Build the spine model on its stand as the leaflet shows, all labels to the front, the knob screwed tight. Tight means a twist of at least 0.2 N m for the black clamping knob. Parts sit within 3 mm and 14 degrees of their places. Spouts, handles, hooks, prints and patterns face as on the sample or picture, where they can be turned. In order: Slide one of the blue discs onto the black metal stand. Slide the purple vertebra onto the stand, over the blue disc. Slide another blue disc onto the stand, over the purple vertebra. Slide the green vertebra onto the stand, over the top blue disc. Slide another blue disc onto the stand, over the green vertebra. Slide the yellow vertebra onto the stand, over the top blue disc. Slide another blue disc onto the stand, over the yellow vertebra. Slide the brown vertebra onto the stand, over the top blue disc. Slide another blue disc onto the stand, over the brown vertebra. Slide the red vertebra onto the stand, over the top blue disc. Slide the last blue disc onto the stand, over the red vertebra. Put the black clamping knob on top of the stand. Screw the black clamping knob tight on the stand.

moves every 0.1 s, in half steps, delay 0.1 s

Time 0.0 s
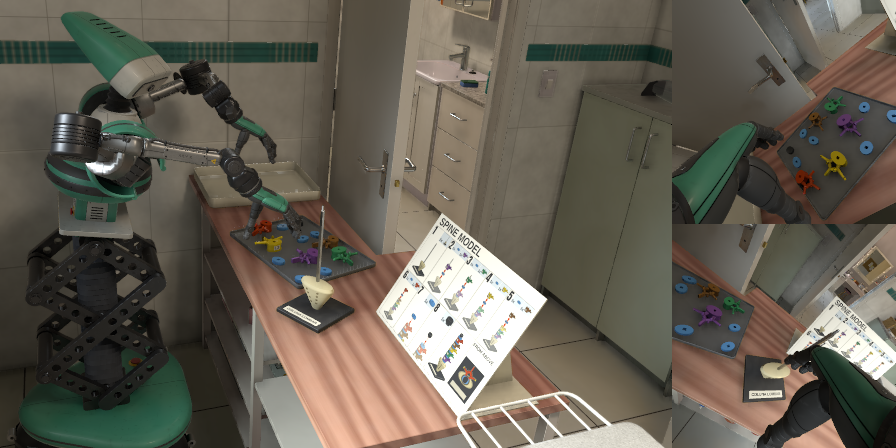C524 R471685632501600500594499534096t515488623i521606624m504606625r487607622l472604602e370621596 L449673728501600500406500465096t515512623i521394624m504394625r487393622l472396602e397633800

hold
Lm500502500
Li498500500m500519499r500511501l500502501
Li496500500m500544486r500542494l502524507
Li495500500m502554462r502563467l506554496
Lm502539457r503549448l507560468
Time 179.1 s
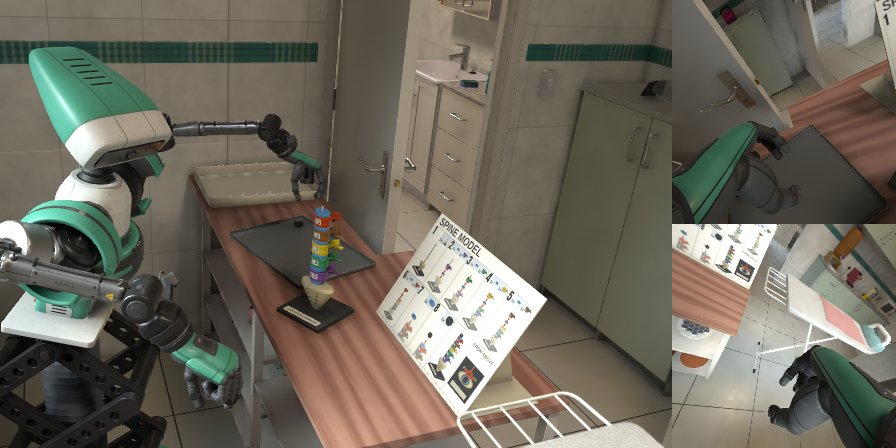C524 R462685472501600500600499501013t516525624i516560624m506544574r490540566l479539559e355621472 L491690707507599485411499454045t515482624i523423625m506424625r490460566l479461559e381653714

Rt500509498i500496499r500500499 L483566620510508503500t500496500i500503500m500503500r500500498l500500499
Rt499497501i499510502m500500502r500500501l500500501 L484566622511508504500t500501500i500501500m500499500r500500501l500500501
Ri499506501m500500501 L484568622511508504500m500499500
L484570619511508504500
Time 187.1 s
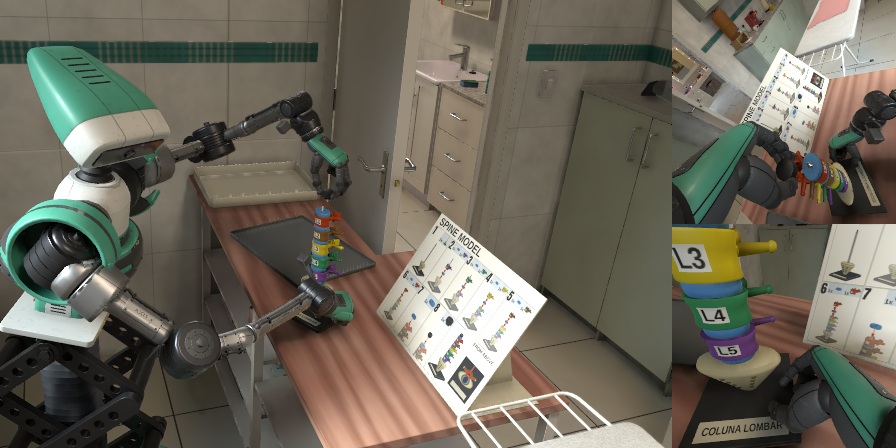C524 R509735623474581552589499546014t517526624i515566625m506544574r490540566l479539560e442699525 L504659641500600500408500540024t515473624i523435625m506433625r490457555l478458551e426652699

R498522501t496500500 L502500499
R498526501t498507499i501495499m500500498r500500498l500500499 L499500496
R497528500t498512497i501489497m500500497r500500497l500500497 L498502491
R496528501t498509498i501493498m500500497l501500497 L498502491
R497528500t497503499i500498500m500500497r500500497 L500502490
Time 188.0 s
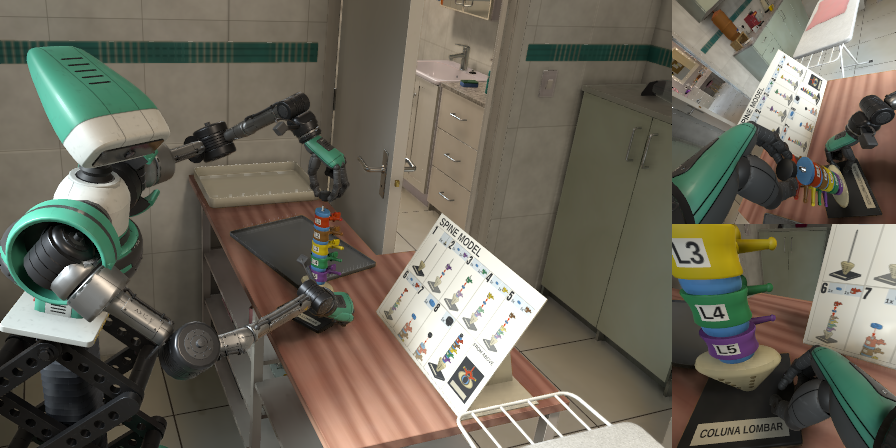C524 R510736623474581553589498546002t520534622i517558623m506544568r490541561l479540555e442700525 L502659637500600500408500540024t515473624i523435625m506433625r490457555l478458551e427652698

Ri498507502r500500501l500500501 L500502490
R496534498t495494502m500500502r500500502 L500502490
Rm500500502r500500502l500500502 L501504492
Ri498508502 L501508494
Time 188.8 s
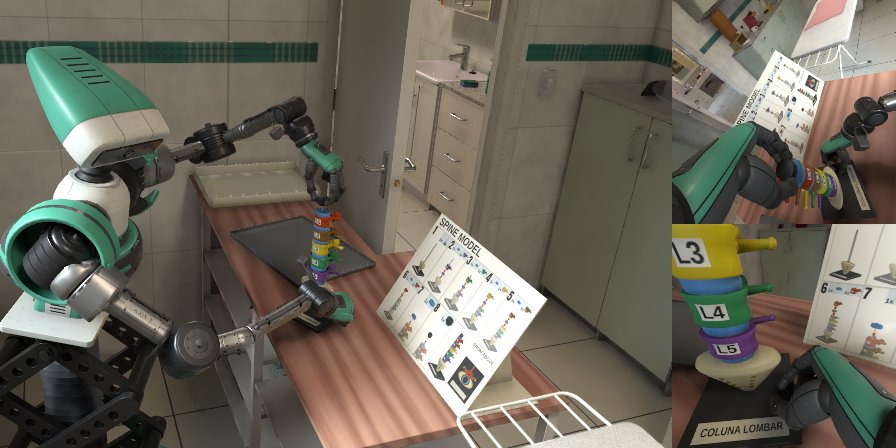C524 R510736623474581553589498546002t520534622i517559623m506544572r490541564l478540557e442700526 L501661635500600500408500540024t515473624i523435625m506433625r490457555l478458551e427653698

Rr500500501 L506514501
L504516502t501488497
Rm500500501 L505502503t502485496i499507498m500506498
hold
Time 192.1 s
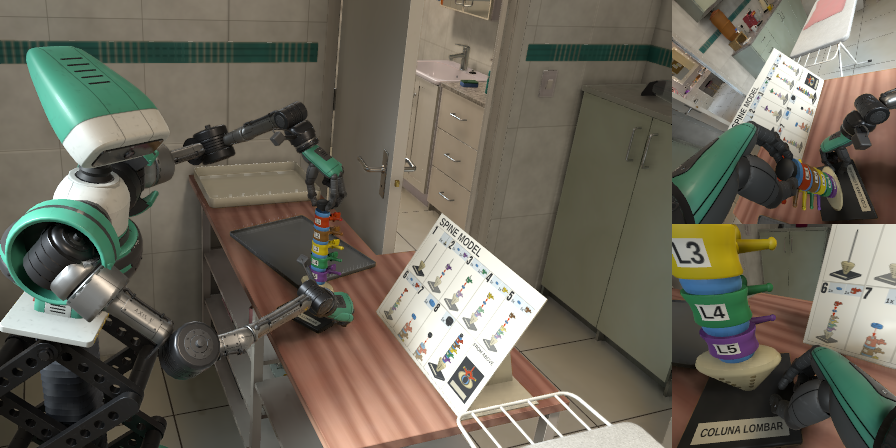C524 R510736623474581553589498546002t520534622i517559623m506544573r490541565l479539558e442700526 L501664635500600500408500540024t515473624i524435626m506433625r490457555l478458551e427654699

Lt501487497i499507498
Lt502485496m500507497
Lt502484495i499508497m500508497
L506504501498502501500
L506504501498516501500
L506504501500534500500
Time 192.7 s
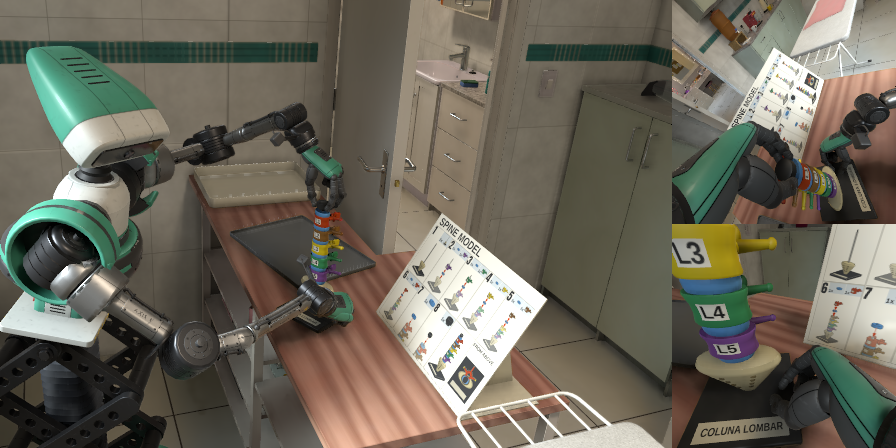C524 R510736623474581553589498546002t520534622i517559623m506544573r490541565l479539558e442700526 L501664635500600500409500541023t515473624i524436625m506434625r490457555l478458551e426655699

L503504500500558500500
L503504500498578501500t501486497i499506499m500506498
L504504499498592501500t501485496i498507498
L504504499500602500500t501484496m500507498
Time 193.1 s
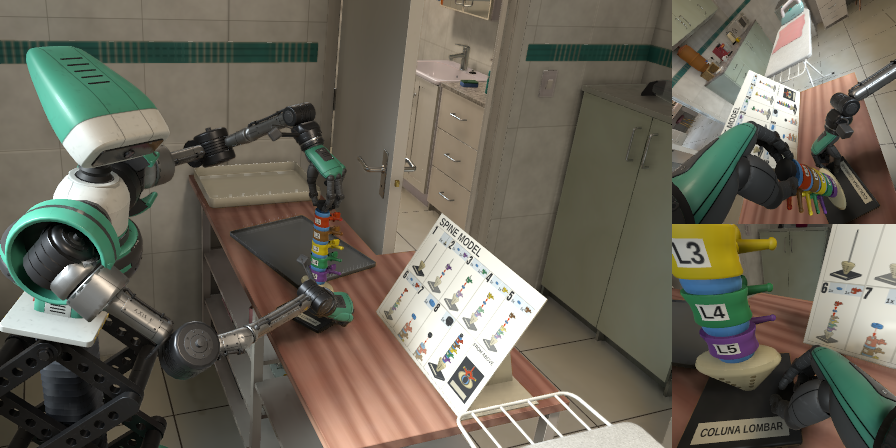C524 R509736623474581553589498546002t520534622i517559623m506544573r490541565l479539558e442700526 L501664635500600500429500570023t516473624i524436625m506434625r490457555l478458551e428656698

L504504499500606500500e551496452
L504504499500608500500
L504504499500602500500
L503504498498594501500t500486496i500505498m500505498e552476431
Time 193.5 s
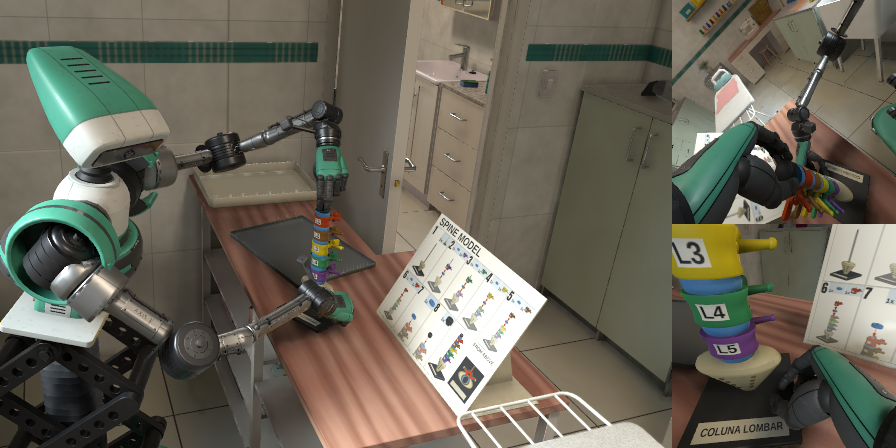C524 R509736623474581553589498546002t520534622i517559623m506544573r490541565l479539558e442700525 L501664635501600500494500600023t517474624i523437625m506435625r490457555l478458551e437656689

L503504498500576503500t499494499i500502500m500501500e535464444
L503502498501556502500t499500500i500499500m500499500
L504502499503530500500t499500500i500498500m500498500e508476478
Lt499500499i500497500m500497500
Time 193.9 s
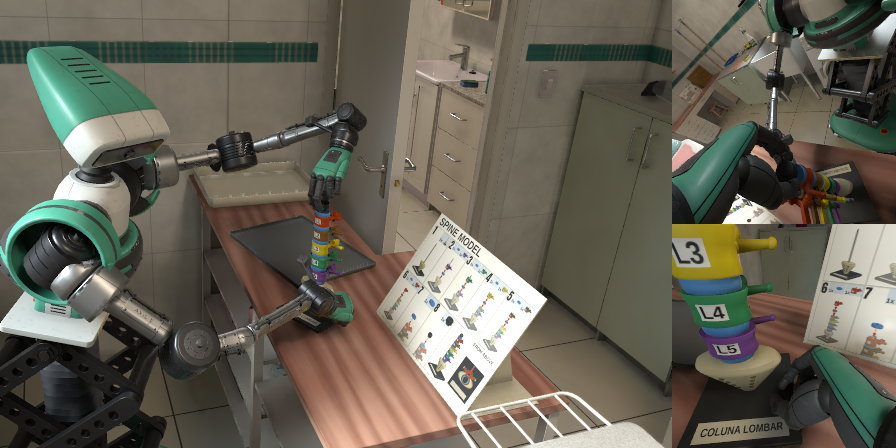C524 R510736623474581552589498546002t520534622i517559623m506544573r490541565l479539558e442700526 L500664635500600499547501588025t518476625i523437625m506435625r490457555l478458551e445651677

Lt498500499i500496500m500496500
Lt498503499i500493500m500494500r500500501l500500501
L506504501500498500500t497504500i500492500m500494500r500501504l500501504
Lt497504500r500503505l500501503
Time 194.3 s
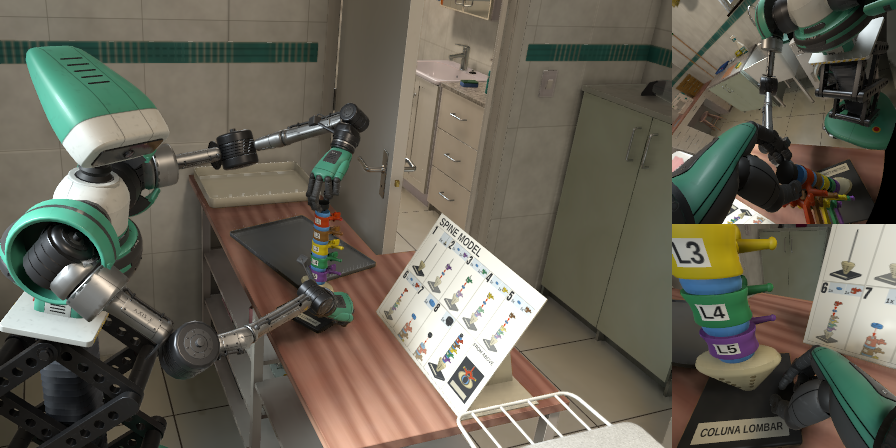C524 R510736623474581552589498546002t520534622i517559623m506544573r490541565l479539558e442700526 L500665635500600500551500586033t518479624i523432625m506430625r490457556l478458551e445649677

Lt498502501i500497501r500502506l501502505
Lt499499500r500501503l500500503
Lt500498500r500500502l500500503
L505504503r500500502
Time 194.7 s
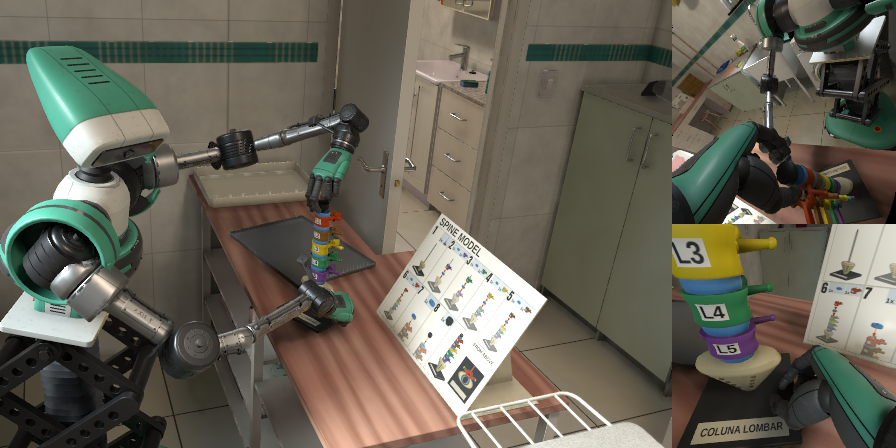C524 R510736623474581553589498546002t520534622i517559623m506544573r490541565l479539558e442700526 L501665635500600500550500586042t515482625i523426625m506426625r490460562l478460556e445649677

L509506505
Lr500500502l501500501
Lr500500502l501501502
Ll501500501
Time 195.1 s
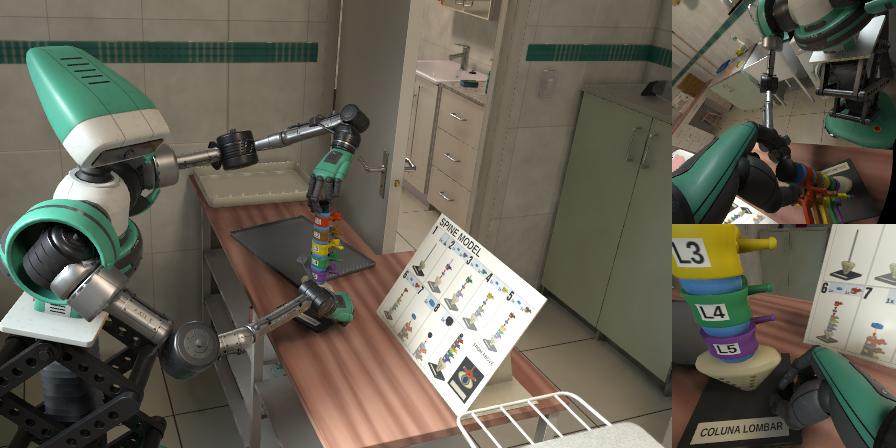C524 R510736623474581553589498546002t520534623i517559623m506544573r490541565l479539558e442700526 L501665635500600500550500586040t515481624i523426626m506426625r490460564l478460558e445649677

Ll500501501
hold
L505500503501488502500
L507496505501472502500
L507498505500448500500e469506548
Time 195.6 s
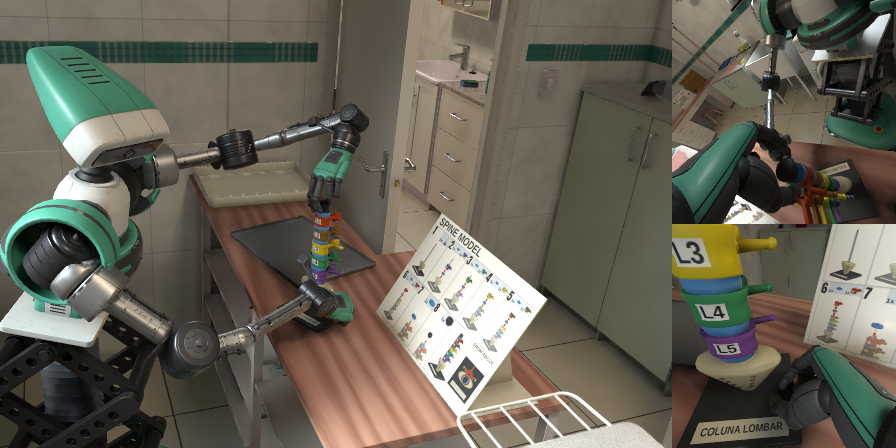C524 R510736624474581553589498546002t520534623i517559623m506544573r490541565l479539558e442700526 L501664635500600500542500591040t515481624i523426626m506426625r490460566l478461560e444650678

L505500503500426500500e457506565
L504502502500410500500
L504502502500402500500
L504502502499398498500
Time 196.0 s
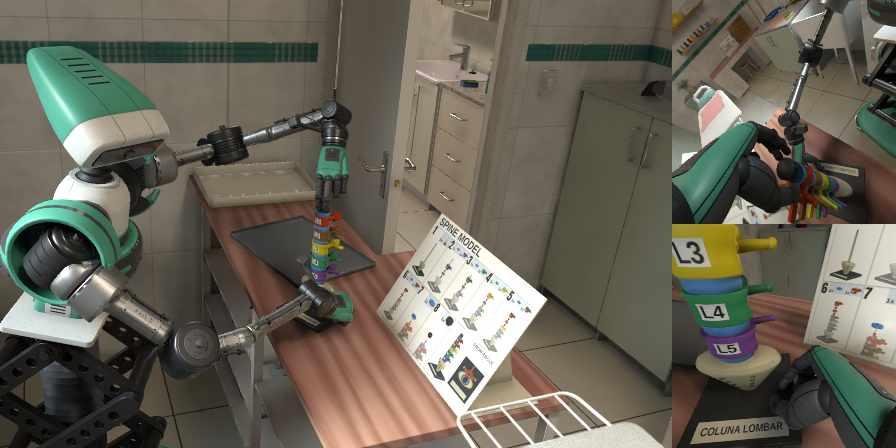C524 R510736624474581553589498546002t520534623i517559623m506544573r490541565l479539558e442700526 L501664636500600501494499600040t515481624i523426626m506426625r490460566l478461560e437651688

L504502502499396498500
L504504499497400500500e451488538
L504502499498408501500
R498536497 L504502499500426500500
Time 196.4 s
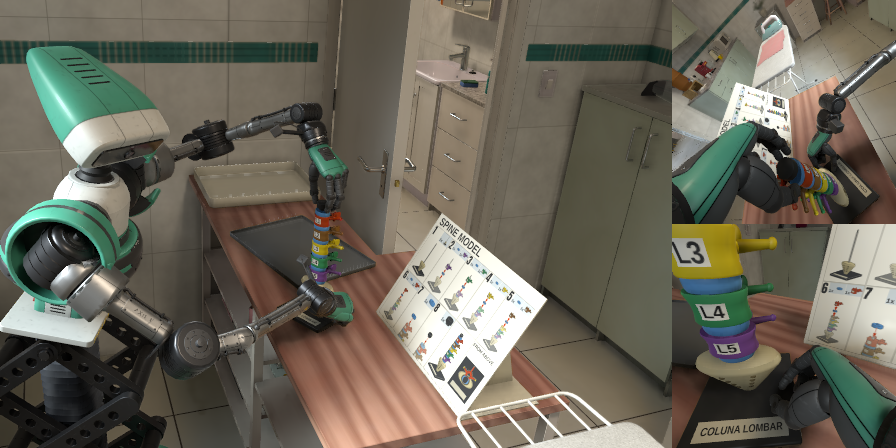C524 R510736624474581553589498546002t520534623i517559623m506544573r490541565l479539558e442700526 L501664636500600500430500572040t515481624i523426626m506426625r490460566l478461560e426651699

L504502499500446500500
L506504501500468500500
hold
hold
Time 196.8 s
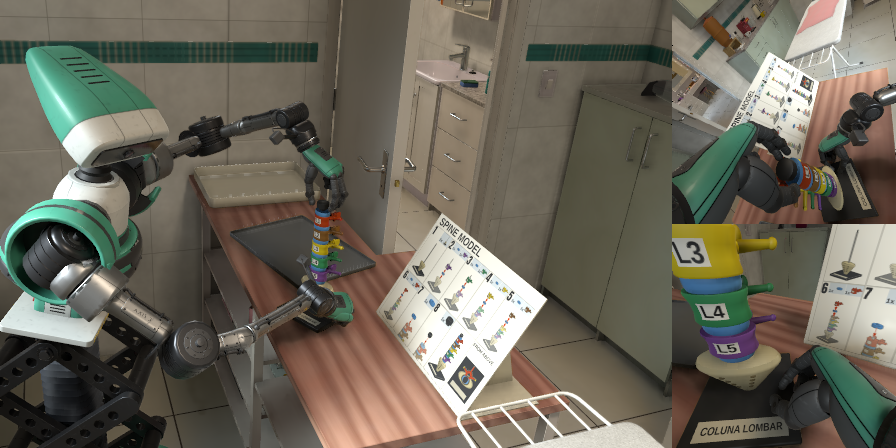C524 R510736624474581553589498546002t520534623i517559623m506544573r490541565l479539558e442700526 L501664635500600500410500544040t515481624i523426626m506426625r490460566l478461560e424649700

hold
L506502501498484501500
L506500501498464501500
L504502502501442502500
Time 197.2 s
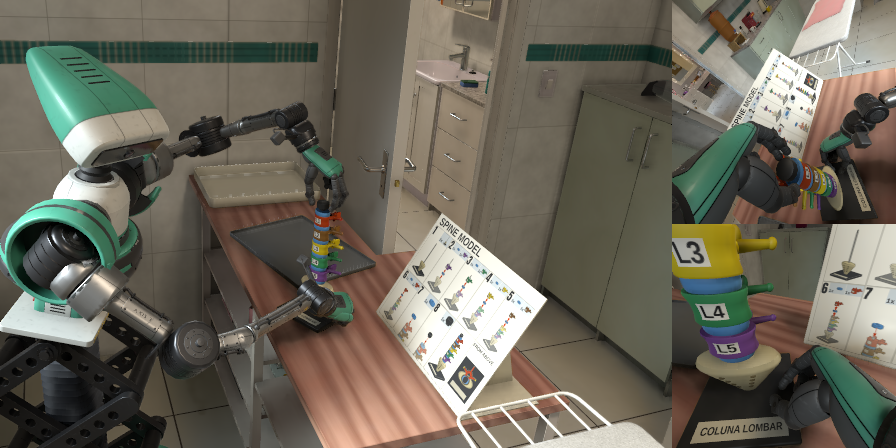C524 R510736624474581553589498546002t520534623i517559623m506544573r490541565l479539558e442700526 L501664635500600499406500533040t515481624i523426626m506426625r490460566l478461560e424648700

L506502501501424502500e521478481
L506504501501408502500
L506502501501400502500
L506504501503396500500e550470448
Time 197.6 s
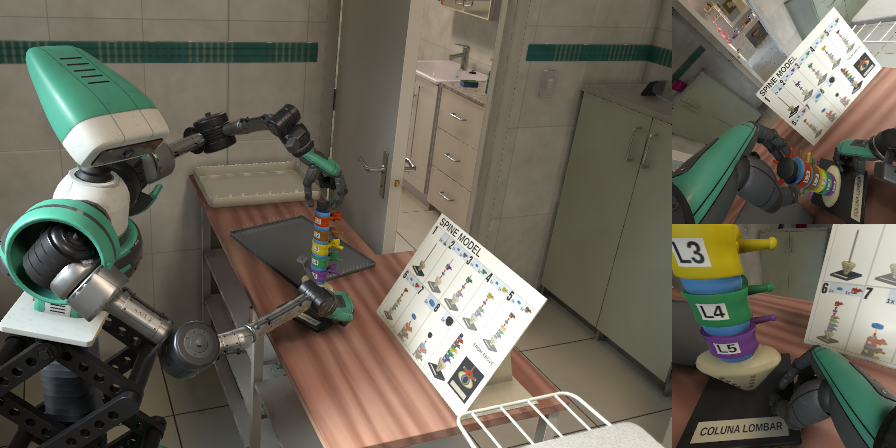C524 R510736624474581553589498546002t520534623i517559623m506544573r490541565l479539558e442700526 L501664636500600499402499482040t515481624i523426626m506426625r490460566l478461560e427645697

L507502499503396500500e549452439
L507502499503402500500e536434433
L506500501501412502500e522424437
L504502502501430502500e512434444
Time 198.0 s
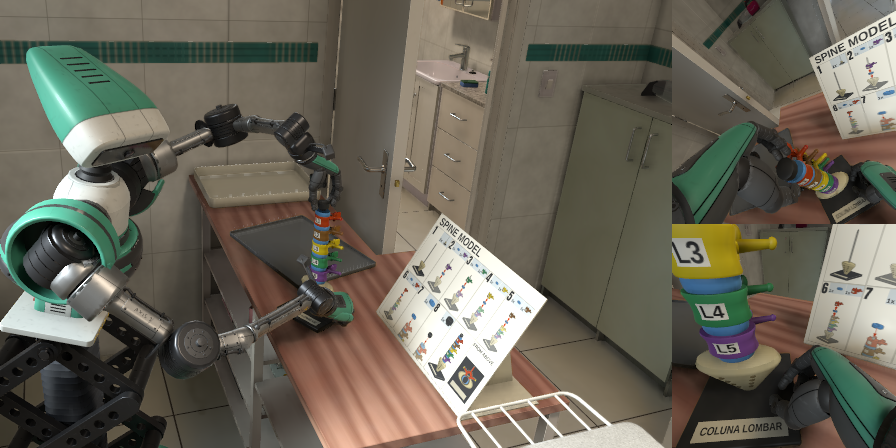C524 R510736624474581553589498546002t520534623i517559623m506544573r490541565l479539558e442699526 L502664635500600500436500423040t515481624i523426626m506426625r490460566l478461560e436636685

L505500503501448502500e507452457
L505500503500472500500
L504504502500490500500
L504504502
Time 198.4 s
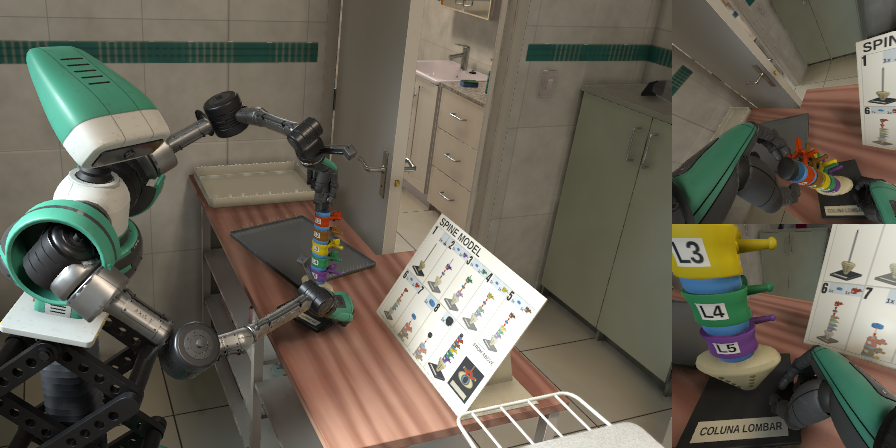C524 R510736624474581553589498546002t520534623i517559623m506544573r490541565l479539558e442700526 L502664635500600500463500407040t515481624i523426626m506426625r490460566l478461560e438626677

hold
Lt500497500i500503500m500502501
Lt500492500i500509500m500508501e496490498
L507502502500504500500t500494500i501506500m500506500
Lt500494499i500504499m500503499r500500499l501500499e492484499
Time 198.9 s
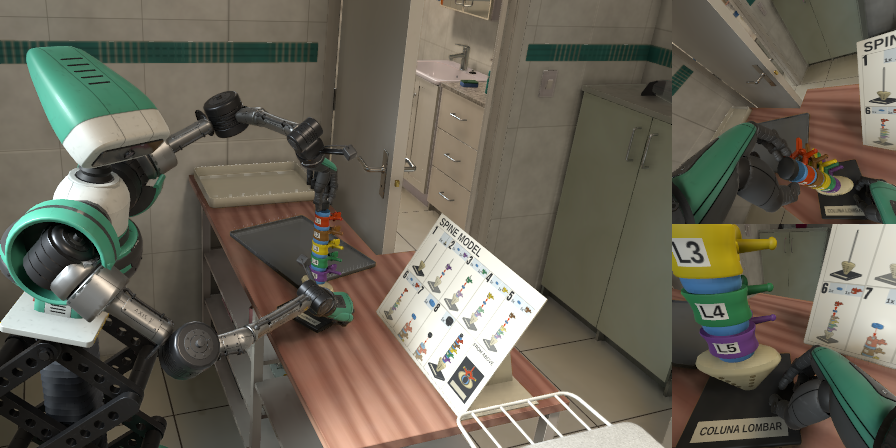C524 R510736624474581553589498546002t520534623i517559623m506544573r490541565l479539558e442700526 L501664636500600500463500407034t515478624i523430626m506429626r490460566l478461560e438626676

L506504501t501488497i499506498m500504498r500500497l501500497
Lt502481495i499509498m499508497
L506502501500502503500i499509498r500500497l501500497
Lt502482495i499510497m500509497r500500497l501500497
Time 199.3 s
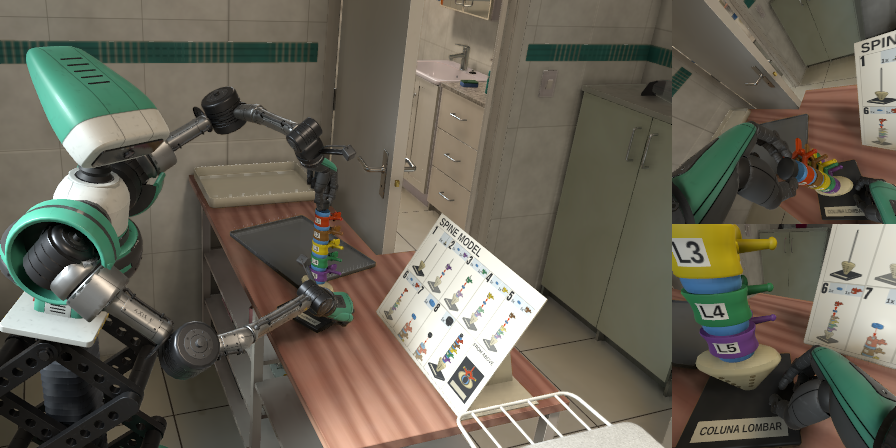C524 R510736624474581553589498546002t520534623i517559623m506544573r490541565l479539558e442700526 L502664635500600500462500408025t515473624i523433625m506433625r490460563l479461557e437624676

Lt501482495i499511497m500509497r500500497
L504502502500502500500r500500497l500500498
L504502502500514500500r500500497l500500498e485486510
L504502502500532500500e476482519
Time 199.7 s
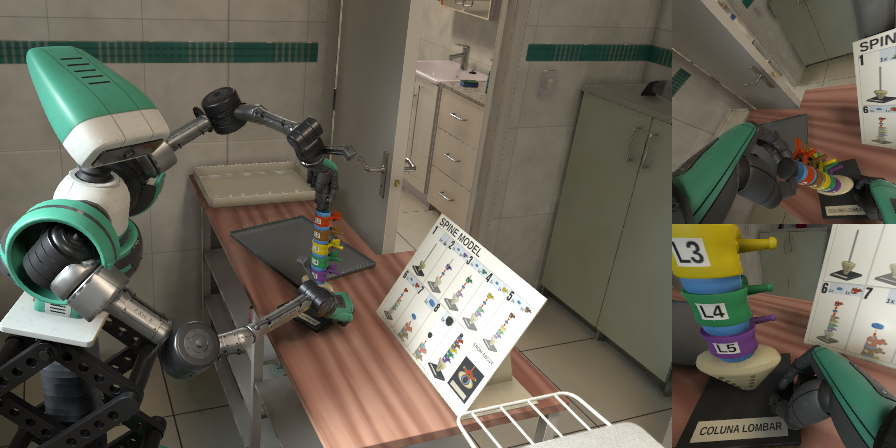C524 R510736624474581553589498546002t520534623i517559623m506544573r490541565l479539558e442700526 L502664635499600500460500408024t515472624i524434625m506433625r491460560l479461554e437624676

L504502502500556500500
L504502502498578501500r499499499l500499499e460512559
L506504501498594501500
L506504501498602501500
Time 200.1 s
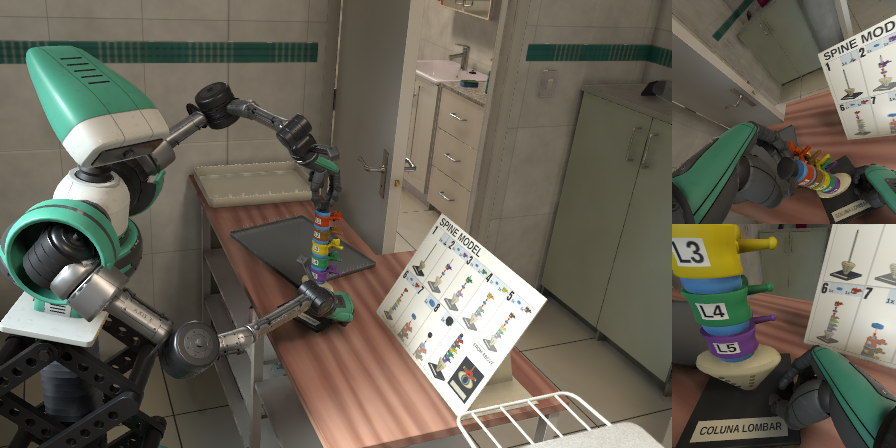C524 R510736624474581553589498546002t520534623i517559623m506544573r490541565l479539558e442700526 L502664635499600500430500428024t515472624i524434625m506434625r491460558l479461553e431623684

L504504502498606501500r500499499l500499499
L505502503497606500500
L504502502497606500500
L504504502498606501500t501481494r500498499l500499499
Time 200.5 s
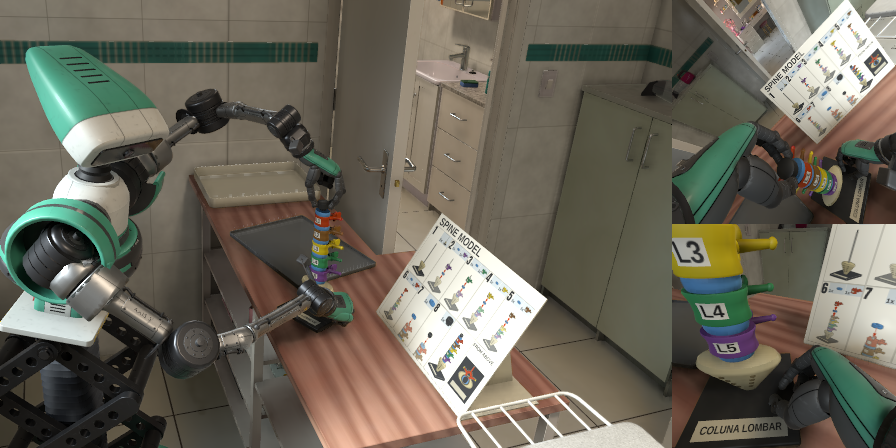C524 R510736624474581553589498546002t520534623i517559623m506544573r490541565l479539558e442700526 L501664635499600500400499493024t515472624i524434625m506434625r490459557l478459552e422632697

L506504501498606501500e494526512
L506504501498606501500
L506502501497608500500
L506502501498608501500
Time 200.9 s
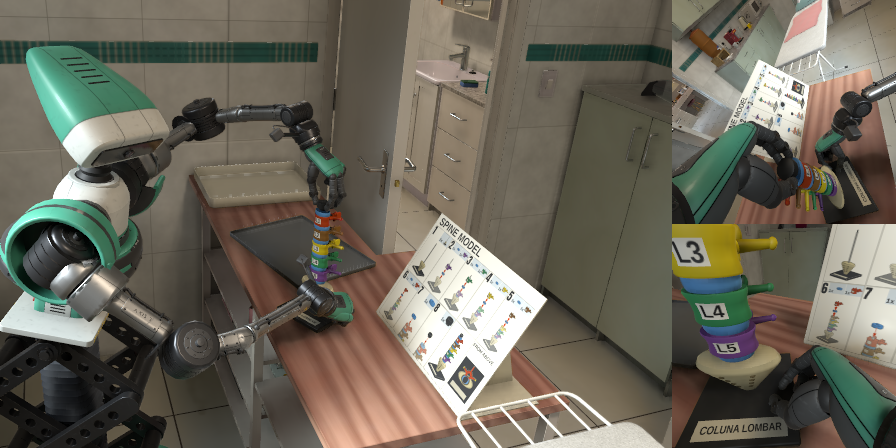C524 R510736624474581553589498546002t520534623i517559623m506544573r490541565l479539558e442700526 L501664636499600500422499562024t515472624i524434625m506434625r490457556l478458551e420638701

L506502501498608501500
L506502501500606500500e565504446
L504502499500602500500
L504502499500592500500t501486496i498507498m500506498
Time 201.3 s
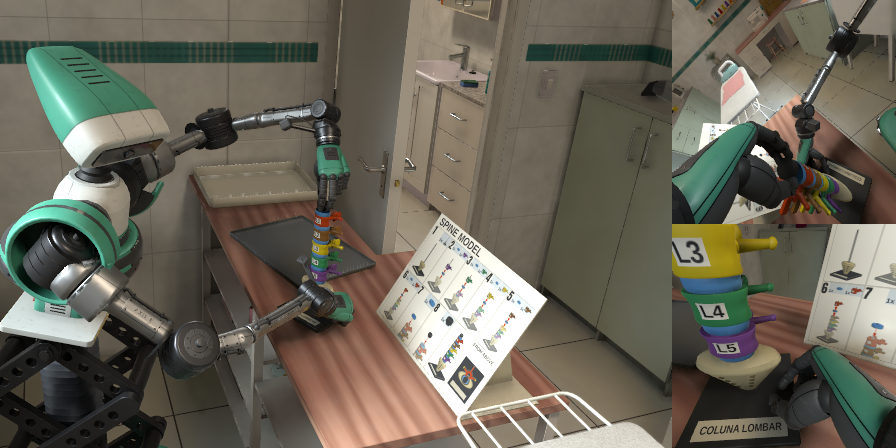C524 R510736624474581553589498546002t520534623i517559623m506544573r490541565l479539558e442700526 L502664636500600500486500599024t515472624i524434625m506434625r490457556l478458551e431641693

L504502499498574501500t500495499i499502499m500502499
L504502499501550502500t499500500i500499500m500499500e533492454
L503502500501512502500t499501500m500498500
L503502500503476500500t499501500i500498500m500497500
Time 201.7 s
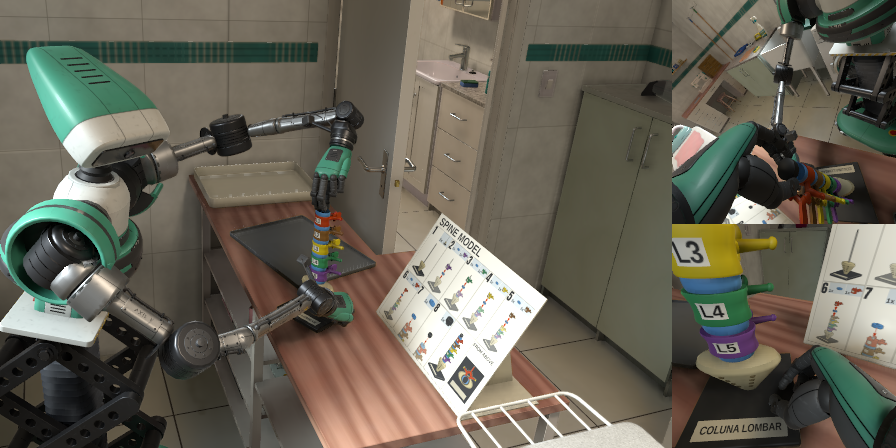C524 R510736624474581553589498546002t520534623i517559623m506544573r490541565l479539558e442700526 L502664636500600499537501593026t516474624i524433625m506434625r490457556l478458551e440641682

L502502503503442500500t499501499i500497500m500497500
L504502502501420502500t500504499i500494500m500495500r500501502l500501501e449498561
L504502502501404502500r500503503
L504504502501398502500t500503500r500502506l500501504
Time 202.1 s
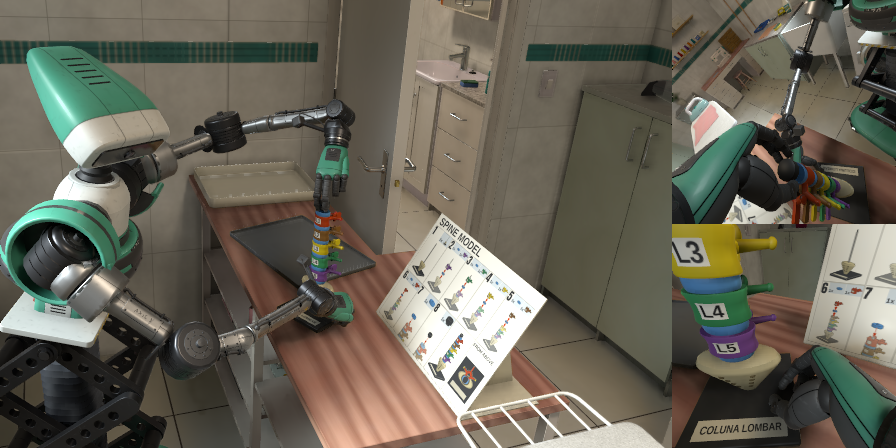C524 R510736624474581553589498546002t520534623i517559623m506544573r490541565l479539558e442700526 L502664636500600500505500600033t515477624i524430625m506430625r490458556l478459551e434641690

L504504502500394500500r500501504l501501503e437492550
L504504502502394499500t500500501m501499501r500500503l501501506
L504500502502394499500r500500502
L504504499500394500500r500500502l500501504e473472508
